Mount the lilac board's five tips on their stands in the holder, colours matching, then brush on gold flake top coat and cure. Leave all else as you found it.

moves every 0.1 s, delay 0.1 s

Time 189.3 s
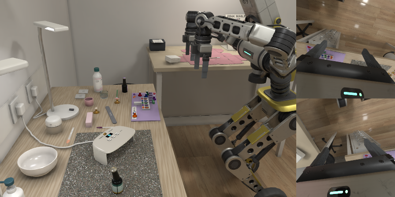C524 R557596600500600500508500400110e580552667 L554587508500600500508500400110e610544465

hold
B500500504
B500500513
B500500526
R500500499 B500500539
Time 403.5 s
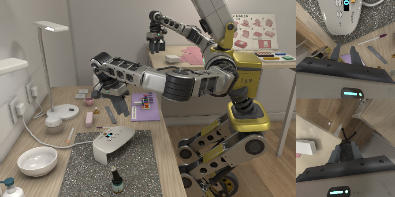C524 R509599637500600500438500422035e570575659 L475614473533594507437517575031e515567428

L499501553505515497500
L500502553506515497500
L500502554507516496500
L500502554506516496500e478501541
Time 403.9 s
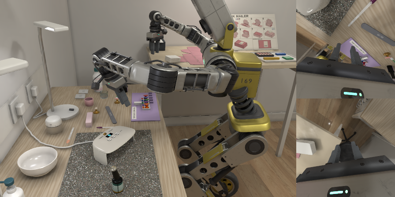C524 R509599637500600500438500422035e570575659 L476614494539592506454514588031e505568443

L500501554506515496500e481499544
L500501553507515497500
L500503553507515496500
L501505551507514496500
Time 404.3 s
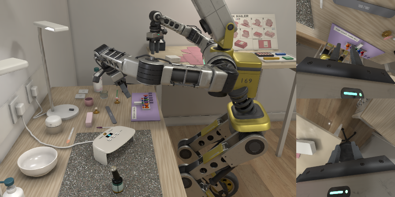C524 R509599637500600500438500422035e570575659 L476615520547588504480506598031e497569463

L504516541506511497500
L507526527504507499500e496512521
L507525513502503500500
L505517504
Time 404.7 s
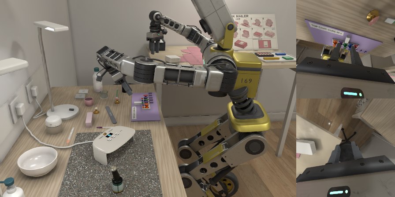C524 R509599637500600500438500422035e570575659 L479624533550587503492501600031e495574474

L502508500
hold
L500500500
hold
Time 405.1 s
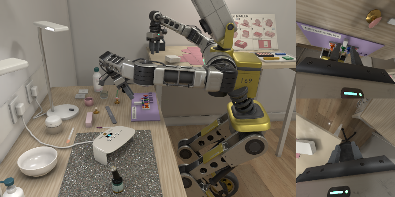C524 R509599637500600500438500422035e570575659 L479626533550587504492500600031e495576474

hold
hold
hold
L505504500
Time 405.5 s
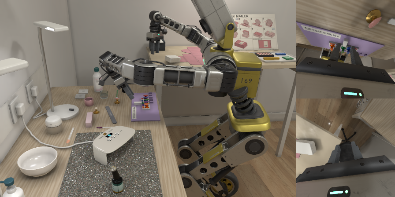C524 R509599637500600500438500422035e570575659 L479626533550587504492500600031e495576474

L510508500
L513514501
L512517501
L508517501
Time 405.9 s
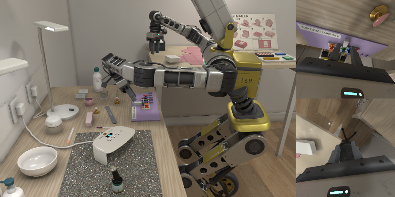C524 R509599637500600500438500422035e570575659 L483630533550587504492500600031e495578471

L503513500
L500507500
hold
L500500500
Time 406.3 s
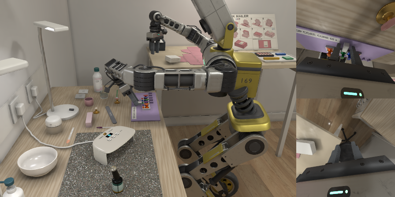C524 R509599637500600500438500422035e570575659 L485635533550587504492500600031e495580471

hold
L500500500500500500469
hold
hold
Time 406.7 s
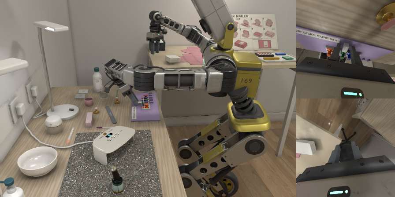C524 R509599637500600500438500422035e570575659 L485635533550587504492500600015e495580470

hold
hold
hold
L500493500
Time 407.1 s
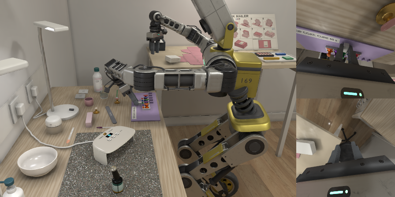C524 R509599637500600500438500422035e570575659 L485635533550587504492500600015e495580470

L500485500e500489501
L500472500e501482500
L500463498500499500500
L501461492499495501500
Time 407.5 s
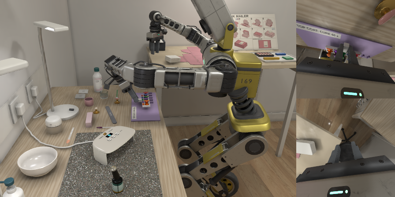C524 R509599637500600500438500422035e570575659 L485626533549587504492500600015e496574470

L504467484498490502500
L506480476498485503500
L507492471498482504500e513490457
L507498469498480504500e516492456
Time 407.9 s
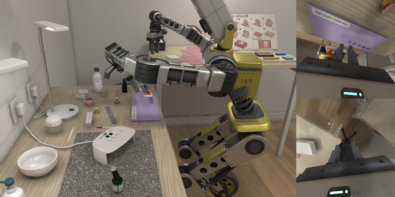C524 R509599637500600500438500422035e570576659 L487615524543590511471502596015e499568455

L507499468497480503500e519495457
L507500468498480503500e521498459
L507500469499480503500e523500461
L507500469499480502500e526501462
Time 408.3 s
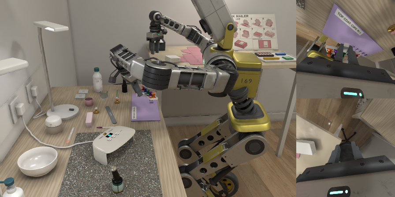C524 R509599637500600500438500422035e570575659 L490615510533592521443502582015e508567437

L507499468499480502500
L506499468500480502500
L507500469501480501500
L507500469501480500500
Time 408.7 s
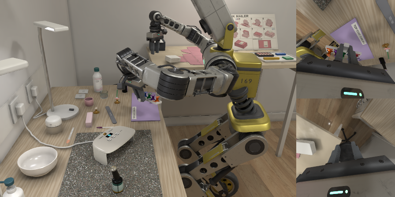C524 R509599637500600500438500422035e570576659 L492615496522593529421500561015e521569421

L507500469501480500500
L507499469502480500500
L507499468503481500500
L507499468503481500500
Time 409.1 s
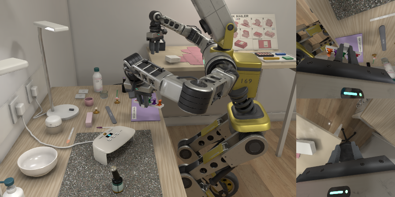C524 R509599637500600500438500422035e570576659 L495615482512592537406498534015e538575410

L507500469503480500500
L506500469503480499500
L505500468503480499500
L504500468502480499500
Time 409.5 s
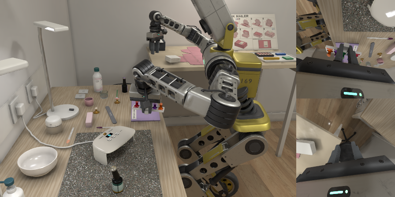C524 R509599637500600500438500422035e570576659 L497615470502590543400498508015e555581404

L504499468502480499500
L504499468502480499500
L503500468501480499500e528514500
L502500468501480499500
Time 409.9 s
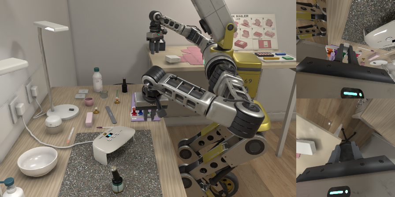C524 R509599637500600500438500422035e570576659 L499615456489589544403499478015e569587402

L501500468501480499500
L500500468500480500500
L500499468500480500500
L499499468500479501500
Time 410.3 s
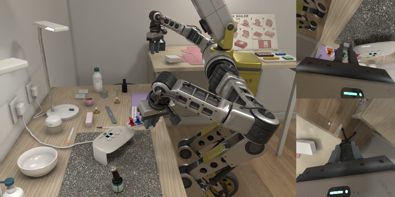C524 R509599637500600500438500422035e570576659 L499615440476589539416501446015e578590403

L499500468501479501500e517509504
L499502468501480501500e515509504
L499505469501481501500e515507504
L497514474501483502500e515507505
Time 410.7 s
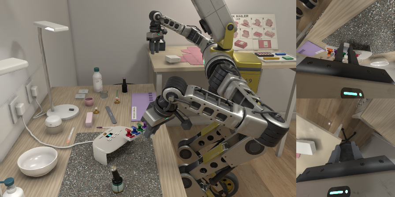C524 R509599637500600500438500422035e570576659 L498616428465588532434500425015e585593405

L496524481501486502500
L495530491501492501500
L496531499
L497525501
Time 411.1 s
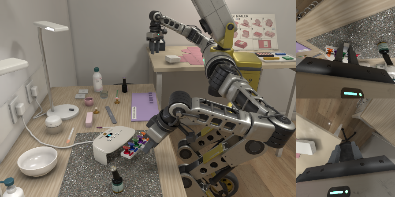C524 R509599637500600500438500422035e570575659 L497626422459587527447501415015e590595406

L498517502
L499508501
hold
L500500500
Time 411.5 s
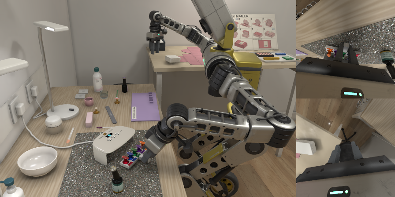C524 R509599637500600500438500422035e570575659 L496633422459587527447501415015e590595406

hold
L499500501500500501500
L495500504
L489500507e490500497
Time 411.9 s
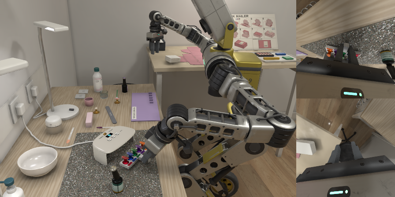C524 R509599637500600500438500422035e570575659 L495633422458587526447500415015e589594406

L483501510e483498495
L479501512e479495494
L478500514
L478500514
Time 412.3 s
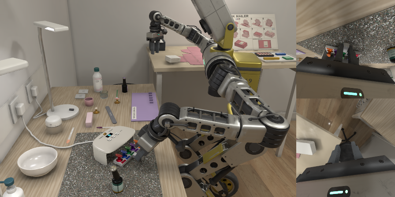C524 R509599637500600500438500422035e570576659 L488634427458587526447500415015e581592404

L478500513
L480501512
L487503508
L494505504
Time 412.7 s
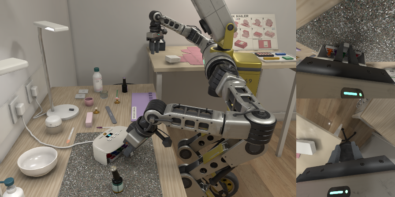C524 R509599637500600500438500422035e570576659 L479634433458587526447500415015e572589403

hold
hold
hold
L500500500500500500516
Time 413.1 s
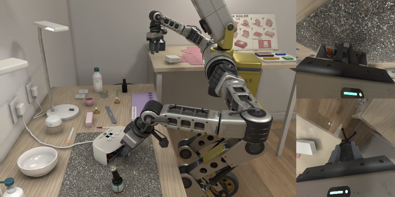C524 R509599637500600500438500422035e570576659 L478635433458587527447500415015e571589403

hold
hold
hold
hold
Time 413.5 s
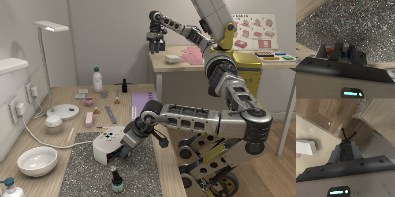C524 R509599637500600500438500422035e570576659 L478635433458587527447500415031e571589403

hold
L503495498
L506488496500500499500
L509477494498500497500
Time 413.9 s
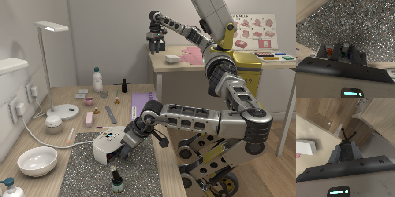C524 R509599637500600500438500422035e570576659 L479633432458587527447501415031e573589403

L511469493495500493500
L509468495492500487500
L502471498489500482500
L490477506489500481500
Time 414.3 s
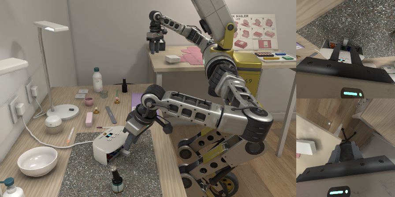C524 R509599637500600500438500422035e570576659 L483620430474595516447500415031e564585402

L478484513490500482500
L471490518491500485500e441474516
L469494520492500489500e447476520
L475496515495500493500
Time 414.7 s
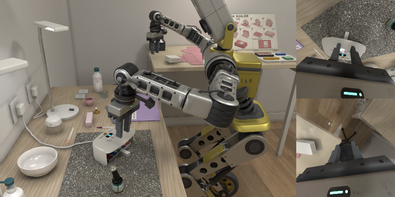C524 R509599637500600500438500422035e570575659 L472614437496600503447500415031e539574409

L485499509497500496500
L493500504499500498500
hold
hold
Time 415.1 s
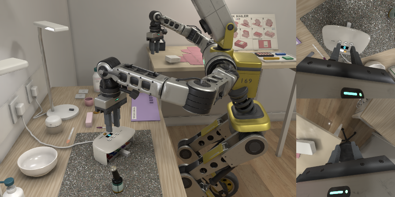C524 R509599637500600500438500422035e570575659 L467614440501600500447500415031e533572413

hold
hold
hold
hold
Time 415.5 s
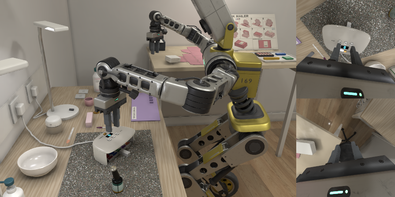C524 R509599637500600500438500422035e570575659 L467614440500600500447500415031e533572413

L500506500500500500469
L500512500
L500516500
L500517500
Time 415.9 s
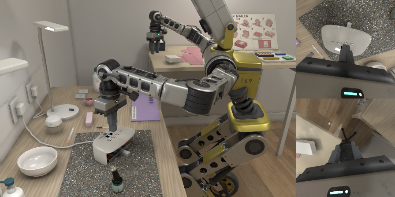C524 R509599637500600500438500422035e570575659 L467618440501600500447501415000e533573412

L500514500
L500508500
L500504500
L500501500
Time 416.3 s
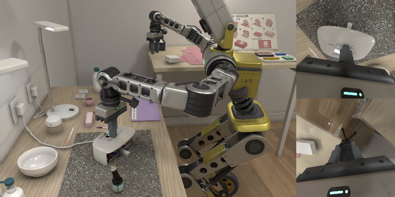C524 R509599637500600500438500422035e570575659 L467622440500600500447500415000e533574412

L499497501
L497492502
L495485503
L494480503
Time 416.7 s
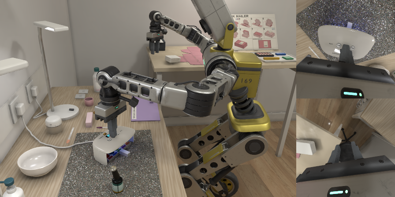C524 R509599637500600500438500422035e570575659 L466619441501600500447501415000e532573413

L495482503
L497488502
L499494501
hold
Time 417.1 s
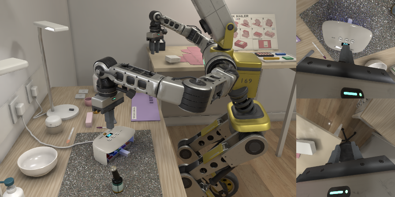C524 R509599637500600500438500422035e570575659 L465614441500600500447500415000e530571414

L500500500
hold
hold
hold
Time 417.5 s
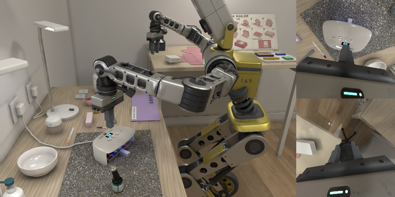C524 R509599637500600500438500422035e570575659 L465613441500600500447500415000e530571414

hold
hold
hold
hold
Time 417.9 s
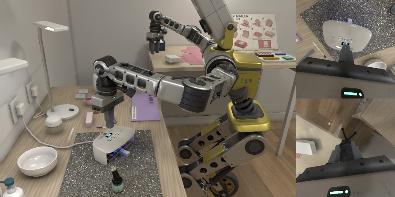C524 R509599637500600500438500422035e570575659 L465613441500600500447500415000e530571414

hold
hold
hold
hold
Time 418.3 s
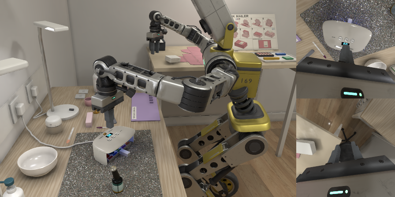C524 R509599637500600500438500422035e570575659 L465613441501600500447500415000e530571414

hold
hold
hold
hold
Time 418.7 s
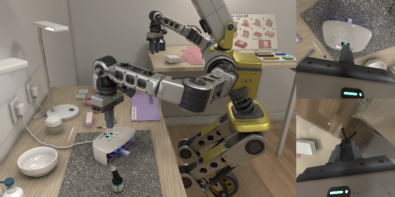C524 R509599637500600500438500422035e570575659 L465613441500600500447500415000e530571414

hold
hold
hold
hold
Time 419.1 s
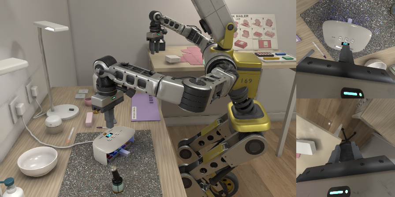C524 R509599637500600500438500422035e570575659 L465613441500600500447500415000e530571414

hold
hold
hold
hold
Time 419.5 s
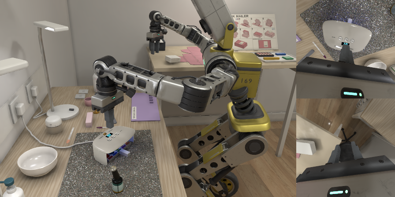C524 R509599637500600500438500422035e570575659 L465613441500600500447500415000e530571414

hold
hold
hold
hold
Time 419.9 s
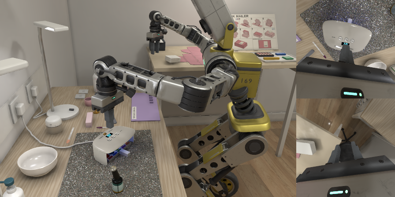C524 R509599637500600500438500422035e570575659 L465613441500600500447500415000e530571414

hold
hold
hold
hold
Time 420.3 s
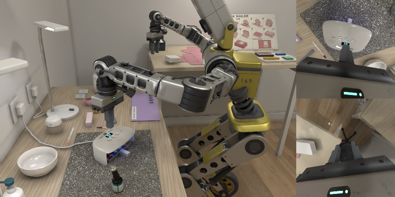C524 R509599637500600500438500422035e570575659 L465613441500600500447500415000e530571414

hold
hold
hold
hold
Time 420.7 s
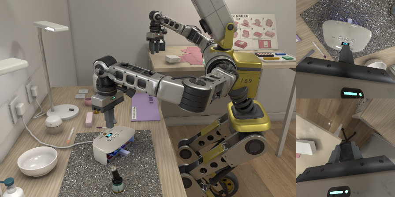C524 R509599637500600500438500422035e570575659 L465613441500600500447500415000e530571414

hold
hold
hold
hold
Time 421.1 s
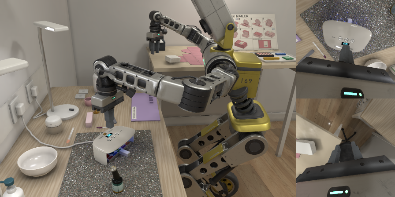C524 R509599637500600500438500422035e570575659 L465613441500600500447500415000e530571414

hold
hold
hold
hold
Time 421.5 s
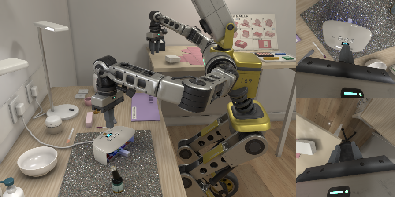C524 R509599637500600500438500422035e570575659 L465613441500600500447500415000e530571414

hold
hold
hold
hold
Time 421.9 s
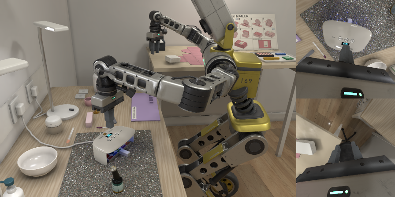C524 R509599637500600500438500422035e570575659 L465613441500600500447500415000e530571414

hold
hold
hold
hold
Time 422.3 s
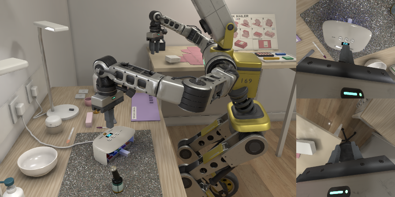C524 R509599637500600500438500422035e570575659 L465613441500600500447500415000e530571414

hold
hold
hold
hold
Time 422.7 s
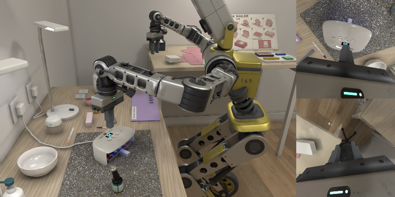C524 R509599637500600500438500422035e570575659 L465613441500600500447500415000e530571414

hold
hold
hold
hold
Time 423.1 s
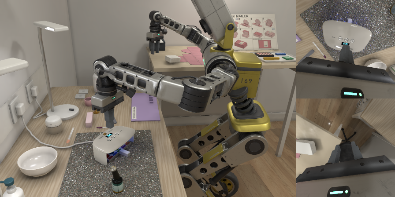C524 R509599637500600500438500422035e570575659 L465613441500600500447500415000e530571414

hold
hold
hold
hold
